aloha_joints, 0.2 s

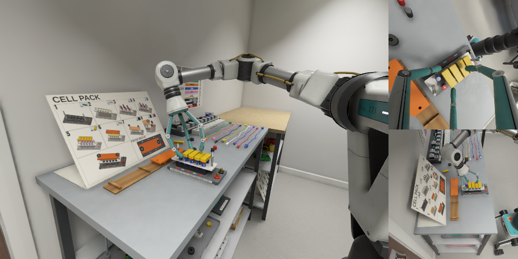R joints 118 39 -118 84 -55 94 105, 500 -161 78, -40 6 -91, -35 91 21, 72, tips 0 -42 199, 36 21 199, -37 22 200. Torso joints 259. Base. Camera 278 393 325, 35 -90 -27, -93 -37 5
[2.051, 0.681, -2.056, 1.466, -0.965, 1.646, 1.828, 0.41, 0.000, -0.042, 0.199, 0.036, 0.021, 0.199, -0.037, 0.022, 0.200, 0.259, 0.000, 0.000, 0.000]

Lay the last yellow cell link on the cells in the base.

[2.068, 0.680, -2.049, 1.463, -0.955, 1.666, 1.832, 0.41, 0.000, -0.043, 0.199, 0.037, 0.021, 0.199, -0.037, 0.022, 0.200, 0.259, 0.000, 0.000, 0.000]
